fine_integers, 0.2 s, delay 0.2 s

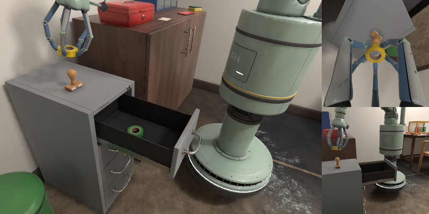R 725 -161 769, 25 -6 -97, 77 62 16, 56, tips 0 -33 191, 32 -10 190, 20 28 191, -20 28 191, -33 -11 191. Camera 676 546 994, -33 -76 -56, -93 35 8
72484,-16083,76873,12684,25938,822,5553,0,-3294,19069,3192,-1037,19035,2032,2797,19089,-2021,2782,19083,-3281,-1066,19066

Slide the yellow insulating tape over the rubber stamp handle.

72339,-16215,72420,12686,25924,820,4102,0,-1708,18636,1008,-292,18380,648,857,18416,-524,985,18471,-1080,-466,18463
